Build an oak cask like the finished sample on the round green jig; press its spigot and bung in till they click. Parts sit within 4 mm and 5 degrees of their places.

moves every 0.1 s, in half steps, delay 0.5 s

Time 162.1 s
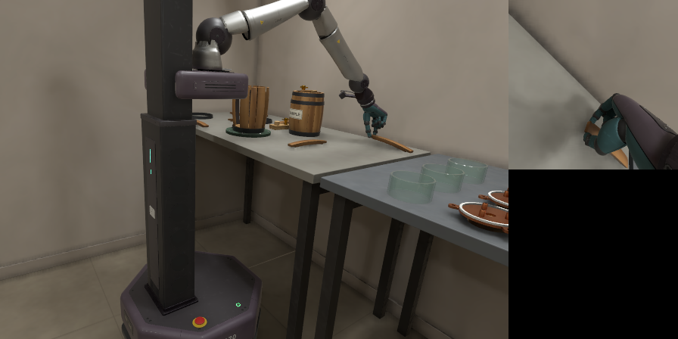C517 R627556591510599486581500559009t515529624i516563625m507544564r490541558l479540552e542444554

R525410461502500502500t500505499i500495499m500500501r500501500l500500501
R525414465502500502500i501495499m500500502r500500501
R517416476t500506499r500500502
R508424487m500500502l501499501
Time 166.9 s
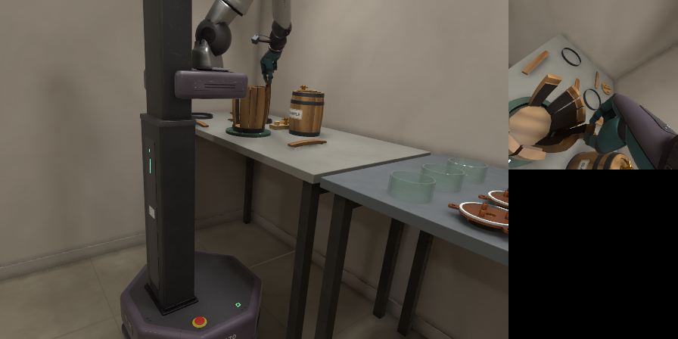C517 R515511617513599510460496592009t515530624i515562625m507545562r490543556l478542550e511404521

R489506492
R493506495
R496510497
R498516498
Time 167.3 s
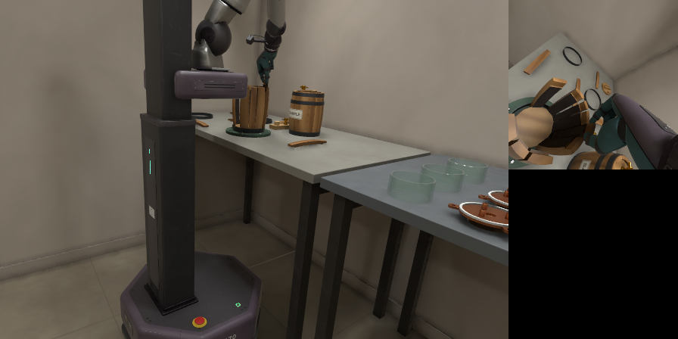C517 R511511616517598510461497592009t515530624i515562625m507545562r490543556l478542550e507402521

hold
R500506498
hold
hold
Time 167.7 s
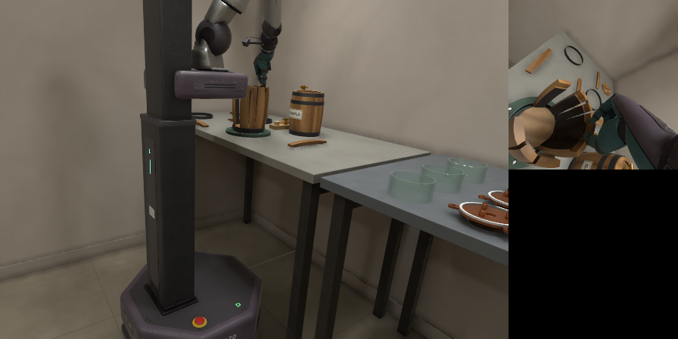C517 R509512615519597511461497592009t515530624i515562625m507545562r490543556l478542550e506401521

hold
R498502498
R498508498
R498514498
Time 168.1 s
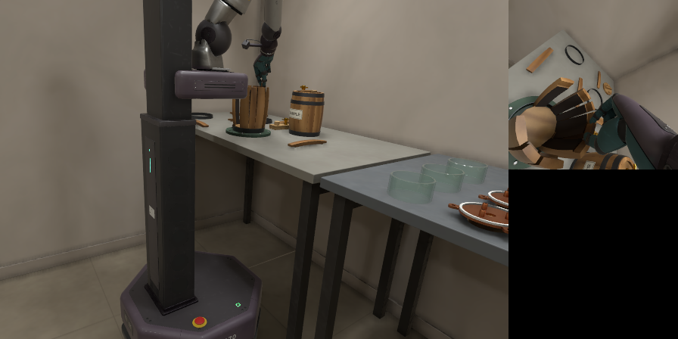C517 R509514615519598511461497592009t515530624i515562625m507545562r490543556l478542550e508402522

R498518498
R498516498
R498510500
hold
hold
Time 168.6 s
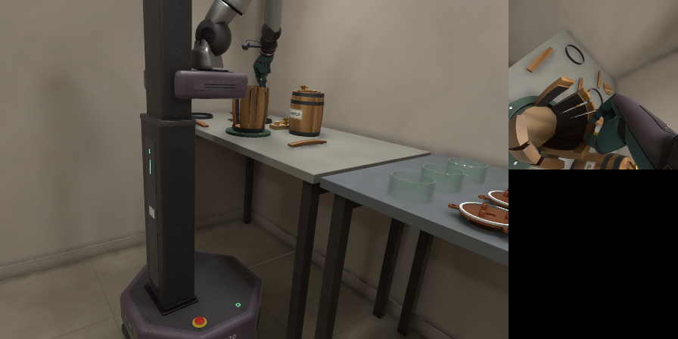C517 R508515615519597511461497592009t515530624i515562625m507545562r490543556l478542550e509403522

hold
hold
hold
R500502498
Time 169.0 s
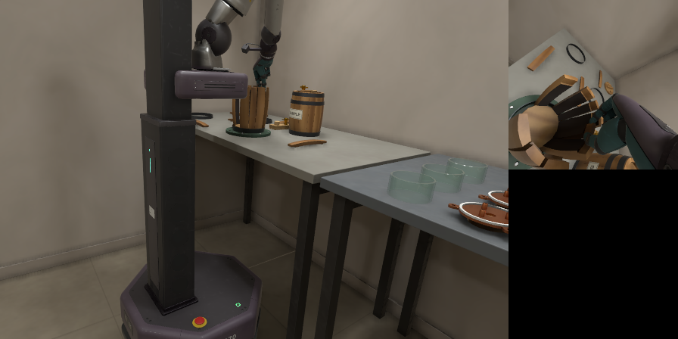C517 R508518615519598511461497592009t515530624i515562625m507545562r490543556l478542550e512404524

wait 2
R498500498t501513497i502489497
Rt501515496i502486496
Rt502517495i503484495
Rt501513496i502487496
Rt501504499i501496499
R498494498t500498500i500501500
R495474495t500496500i500503500
R491450495t500495500i500505500
R482440496501504496500t500493500i499508500m500499505r500499502l501498502
R470444500503510494500t500495500m500498507r500498506l501498505
R442464509504522488500m499499508r500499505l500499504
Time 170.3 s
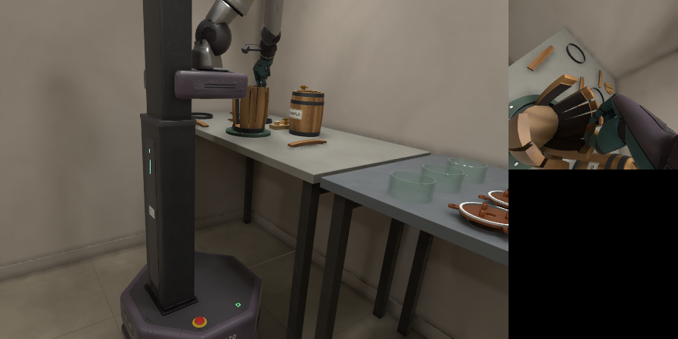C517 R508518615519597511461497592009t515530624i516563626m507545562r490543556l478542550e512404524

R418482513504534482500i500501500m499500506r500499503l500499506
R414498513505536480500m500500505r500500502
R434502510504526486500m500500502r500500502l501499504
R461498507503518492500m500500502r500500502
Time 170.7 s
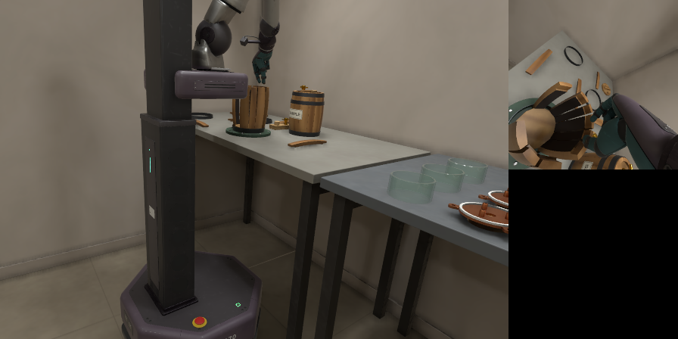C517 R507510615521597511462497593018t515524624i515570626m507544565r490542557l478540551e504400521

R475494507503512496500r500500502
R477496505503510496500r500500502e475500507
R475498505501510496500e503498504
R474502501499512496500r500500502e525494507
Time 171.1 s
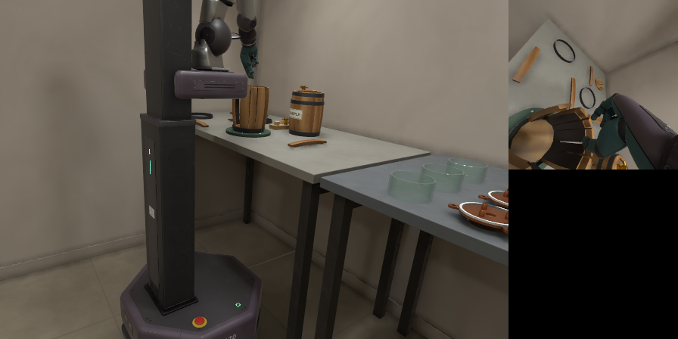C517 R494507617532594508480498598021t515522624i515572626m506543573r490541562l478539558e479391528

R474506497497514496500r500499501e523498509
R472504498499514496500e521500511
R474500501501512496500e521502513
R473500503501512496500e526502516
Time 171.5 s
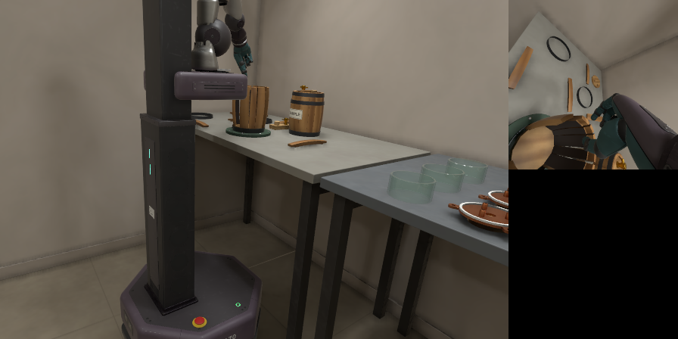C517 R488506619535593508487497599021t515522624i515572626m506543574r490541565l479539559e464391531

R475500503501510496500
R467500506501514496500
R440502512500528498500
R411504519498540500500e600538630
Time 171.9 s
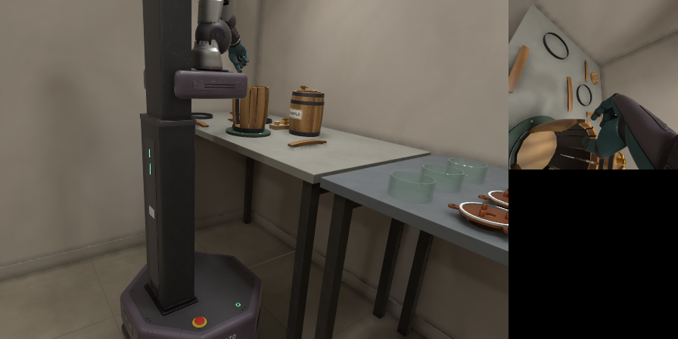C517 R484506619539592504495498600021t515522624i515572626m506543574r490540566l479539559e468390533

R409524516497546504500e580552660
R426548512501548510500
R442580509507552523500
R451606508515556536500
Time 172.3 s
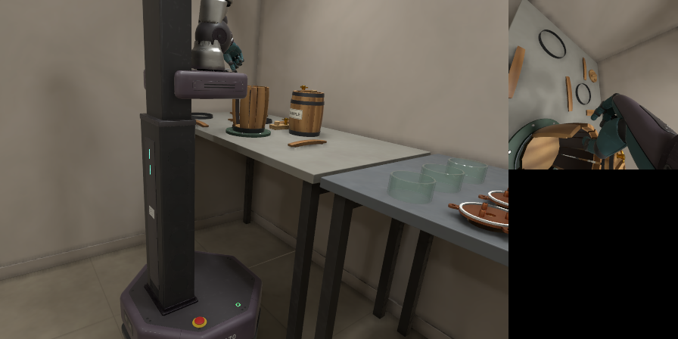C517 R478506620541591501503498600021t515522624i515572626m506543574r490540566l479539559e474391536

R453624506524560548500
R453630504532562551500
R453632502536560547500e492610626
R456630500537554541500e482626623
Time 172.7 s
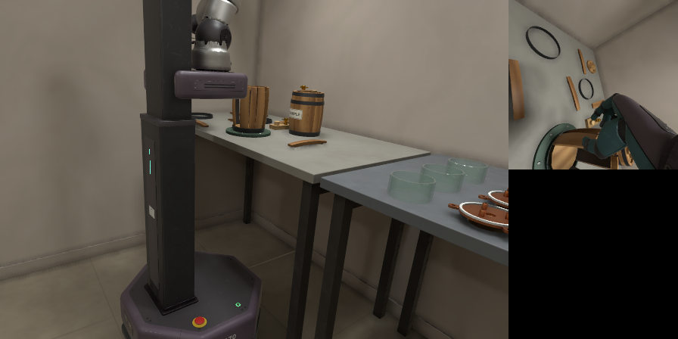C517 R463512623535593490532499595021t515522624i515572626m506543574r490540566l479539559e488398561

R466614498529540528500
R480590497518524516500
R492556497
R498526498504504503500
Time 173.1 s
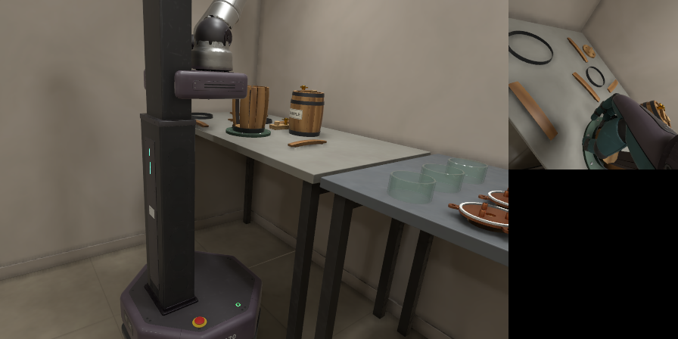C517 R453535625505600497564499577021t515522624i515572626m506543574r490540566l479539559e490413585

hold
hold
hold
hold
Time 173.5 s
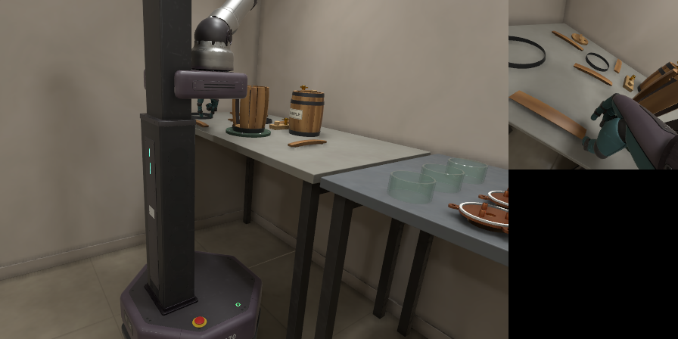C517 R447554626490599513580500560021t515522624i515572626m506543574r490540566l479539559e486434604

hold
R500496498
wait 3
R500516498t500498500i500501500
R500532498
R498540498t500499500
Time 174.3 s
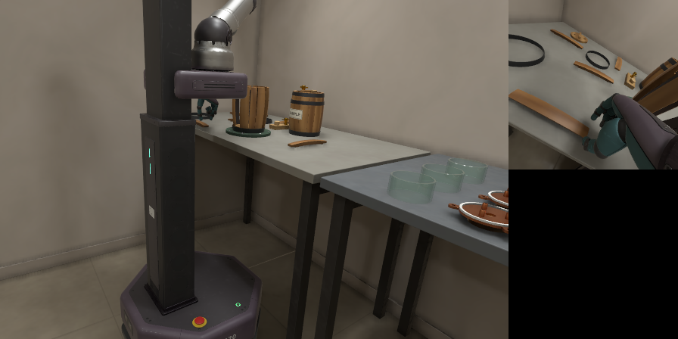C517 R447556626490598514580500559021t515522624i515572626m506543574r490540566l479539559e485437606

R498538500
R500524498
hold
hold
